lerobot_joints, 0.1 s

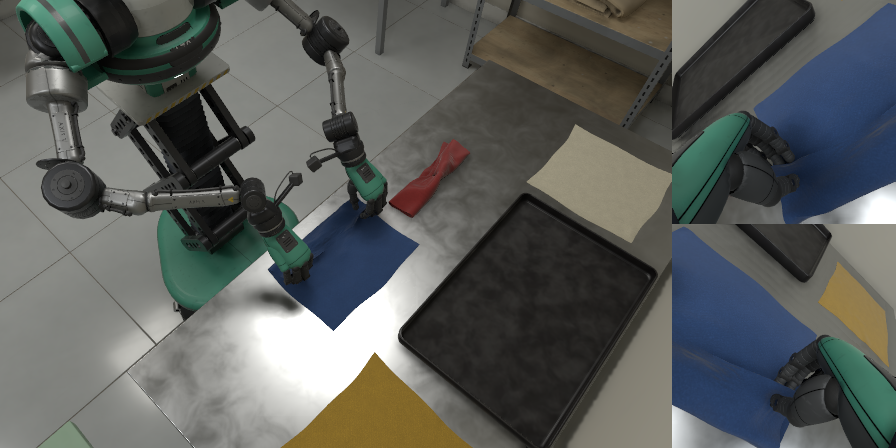R joints 62 36 -75 90 38 -66 58, 558 -114 35, -9 0 -100, 100 1 -9, 5, tips 15 37 124, 21 56 125, 4 57 125, -13 56 121, -28 59 109. L joints 45 29 -53 90 26 -73 47, 558 105 35, -9 -2 -100, -100 1 9, 14, tips 15 -32 125, 21 -60 125, 4 -61 126, -12 -61 122, -28 -61 109. Torso joints 290. Base. Camera 1022 -481 1042, -39 42 -82, 73 68 0
{"right_j1.pos": 62.1, "right_j2.pos": 36.1, "right_j3.pos": -75.4, "right_j4.pos": 90.1, "right_j5.pos": 37.6, "right_j6.pos": -65.9, "right_j7.pos": 58.4, "right_grip.pos": 5, "right_thumb_x.pos": 15.0, "right_thumb_y.pos": 36.8, "right_thumb_z.pos": 124.4, "right_index_x.pos": 20.7, "right_index_y.pos": 56.3, "right_index_z.pos": 125.0, "right_middle_x.pos": 3.9, "right_middle_y.pos": 56.7, "right_middle_z.pos": 125.3, "right_ring_x.pos": -12.7, "right_ring_y.pos": 56.4, "right_ring_z.pos": 121.4, "right_little_x.pos": -28.0, "right_little_y.pos": 58.6, "right_little_z.pos": 109.4, "left_j1.pos": 45.4, "left_j2.pos": 28.6, "left_j3.pos": -52.6, "left_j4.pos": 90.1, "left_j5.pos": 26.3, "left_j6.pos": -72.6, "left_j7.pos": 46.9, "left_grip.pos": 14, "left_thumb_x.pos": 15.0, "left_thumb_y.pos": -32.0, "left_thumb_z.pos": 124.9, "left_index_x.pos": 21.2, "left_index_y.pos": -60.3, "left_index_z.pos": 125.4, "left_middle_x.pos": 4.2, "left_middle_y.pos": -60.7, "left_middle_z.pos": 125.6, "left_ring_x.pos": -12.5, "left_ring_y.pos": -61.2, "left_ring_z.pos": 121.7, "left_little_x.pos": -27.7, "left_little_y.pos": -61.2, "left_little_z.pos": 109.5, "t1.pos": 290.2, "forward.pos": 0.0, "left.pos": 0.0, "turn_left.pos": 0.0}

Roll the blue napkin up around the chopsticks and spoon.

{"right_j1.pos": 61.8, "right_j2.pos": 36.1, "right_j3.pos": -75.5, "right_j4.pos": 89.8, "right_j5.pos": 35.3, "right_j6.pos": -64.4, "right_j7.pos": 59.2, "right_grip.pos": 12, "right_thumb_x.pos": 15.0, "right_thumb_y.pos": 34.8, "right_thumb_z.pos": 124.4, "right_index_x.pos": 20.7, "right_index_y.pos": 59.3, "right_index_z.pos": 124.9, "right_middle_x.pos": 3.9, "right_middle_y.pos": 58.7, "right_middle_z.pos": 125.3, "right_ring_x.pos": -12.7, "right_ring_y.pos": 59.4, "right_ring_z.pos": 121.4, "right_little_x.pos": -27.8, "right_little_y.pos": 62.4, "right_little_z.pos": 109.4, "left_j1.pos": 45.2, "left_j2.pos": 28.6, "left_j3.pos": -52.7, "left_j4.pos": 89.8, "left_j5.pos": 24.5, "left_j6.pos": -70.7, "left_j7.pos": 47.4, "left_grip.pos": 17, "left_thumb_x.pos": 15.0, "left_thumb_y.pos": -32.0, "left_thumb_z.pos": 123.9, "left_index_x.pos": 21.2, "left_index_y.pos": -61.3, "left_index_z.pos": 125.4, "left_middle_x.pos": 4.2, "left_middle_y.pos": -61.7, "left_middle_z.pos": 125.6, "left_ring_x.pos": -12.5, "left_ring_y.pos": -62.2, "left_ring_z.pos": 121.7, "left_little_x.pos": -27.7, "left_little_y.pos": -64.2, "left_little_z.pos": 109.5, "t1.pos": 290.2, "forward.pos": 0.1, "left.pos": -0.1, "turn_left.pos": 0.0}
